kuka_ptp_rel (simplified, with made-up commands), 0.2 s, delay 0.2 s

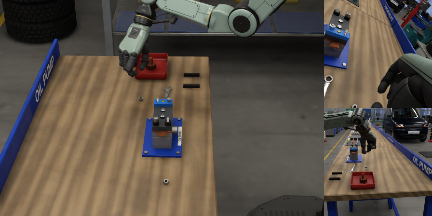R joints 24 30 69 37 -94 -80, 653 -114 925, 0 1 -100, 49 87 0, 10, tips 22 36 129, 23 77 130, 8 52 89, -14 48 79. Torso joints 759. Base. Camera 471 1494 1859, 5 -83 -56, -100 -5 -2

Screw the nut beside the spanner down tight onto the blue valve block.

PTP_REL {A1 0.11, A2 0.68, A3 -5.41, A4 0.33, A5 3.61, A6 -3.01}
